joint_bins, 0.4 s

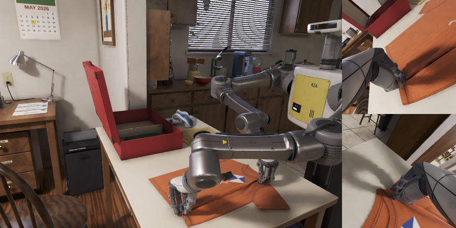R joints 84 16 -88 105 82 -41 -5, 424 225 18, 0 0 -100, -34 94 0, 0, tips 17 40 135, 25 55 136, 6 55 135, -11 52 132. L joints 66 49 -56 49 112 -70 -66, 772 357 18, 0 0 -100, -34 94 0, 0, tips 17 -39 135, 25 -50 134, 9 -54 136, -11 -51 132. Torso joints 628. Base. Camera 908 941 522, -14 -94 -30, -99 14 3

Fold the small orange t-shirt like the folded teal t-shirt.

131 130 131 131 130 126 130 0 128 128 128 128 128 128 128 128 128 128 128 128 129 133 128 136 128 128 134 0 128 128 128 128 128 128 128 128 128 128 128 128 128 128 128 128
